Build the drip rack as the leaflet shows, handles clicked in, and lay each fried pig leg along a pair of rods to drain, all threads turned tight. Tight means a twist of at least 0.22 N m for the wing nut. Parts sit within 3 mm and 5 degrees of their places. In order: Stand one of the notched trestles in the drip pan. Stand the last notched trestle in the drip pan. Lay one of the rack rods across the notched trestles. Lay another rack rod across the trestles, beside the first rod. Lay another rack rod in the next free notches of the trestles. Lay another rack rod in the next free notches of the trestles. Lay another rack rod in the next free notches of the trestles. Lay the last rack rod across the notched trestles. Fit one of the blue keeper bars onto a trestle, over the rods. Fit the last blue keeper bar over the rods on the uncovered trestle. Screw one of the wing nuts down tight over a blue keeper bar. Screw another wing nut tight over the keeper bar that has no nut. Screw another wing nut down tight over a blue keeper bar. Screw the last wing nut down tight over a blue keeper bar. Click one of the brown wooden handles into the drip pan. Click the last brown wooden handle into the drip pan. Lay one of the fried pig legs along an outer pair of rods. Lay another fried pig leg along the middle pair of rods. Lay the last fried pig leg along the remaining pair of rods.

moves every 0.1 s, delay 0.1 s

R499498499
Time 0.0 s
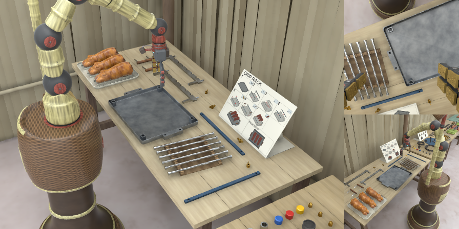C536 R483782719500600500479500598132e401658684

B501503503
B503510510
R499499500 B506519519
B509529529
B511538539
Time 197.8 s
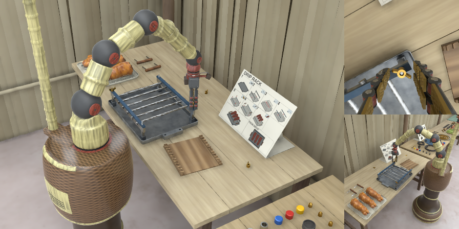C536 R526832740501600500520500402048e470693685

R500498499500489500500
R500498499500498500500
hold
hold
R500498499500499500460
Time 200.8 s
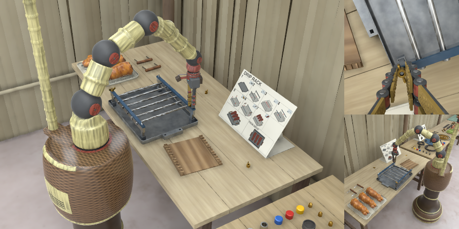C536 R526832740501600500490500599015e470693685

R500498500501559500500
R500498500501558500500
R500498500501558499500
R499498499501559499500
R499498500501559499500
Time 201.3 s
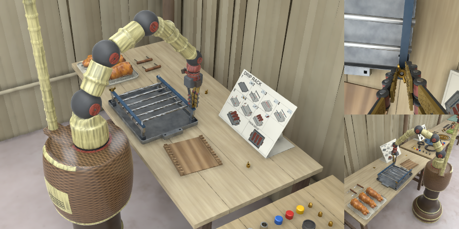C536 R526832740500600500584500553015e470693685

R500498500500559499500
R500498500500559499500
R500498499500554499500
R500498499500534499500
hold
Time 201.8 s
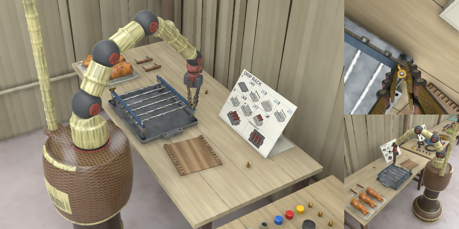C536 R526832740500600500587500450015e470694685

hold
R500498499500500499500
hold
R500498499500500499533
hold
R500498499500499499500
hold
R500498499500498499500
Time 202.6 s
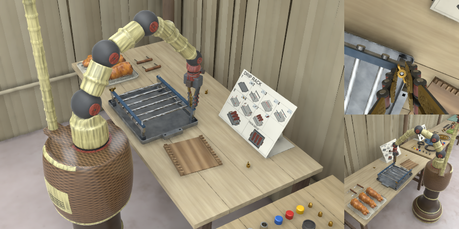C536 R526832740500600500581500441015e470693685

hold
R499498498500497500500
R499497499500491500500
R499497499500484500500
R500498499500467500500
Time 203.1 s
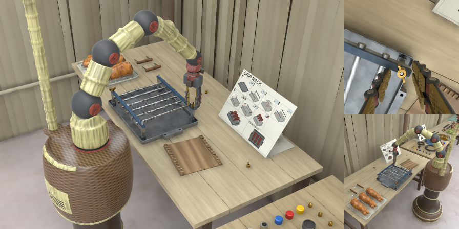C536 R526832740501600500585499448048e470693685

R500498498500451500500
R500498498500444500500
R499498499500443500500
R499498499500442500500
R499499499499442500500
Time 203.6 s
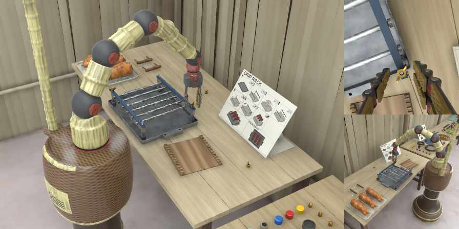C536 R526832740501600500595499532048e470693685

R500499499499443500500
R500498499500443501500
R500498499500442501500
R500498499500442500500
R499498499500443500500
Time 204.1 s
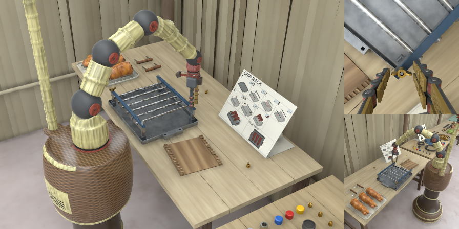C536 R526832740501600500515500599048e470693685

R499498499500443500500
R500499499500442500500
R500499499500442500500
R500498498500443500500
R499498499500443500500
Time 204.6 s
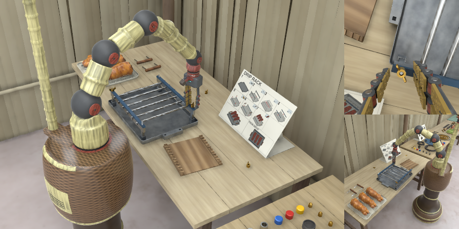C536 R526832740501600500419500559048e470693685

R499498499500442500500
R500499499500442500500
R500499499500443500500
R500498499500443499500
R499498499500442499500
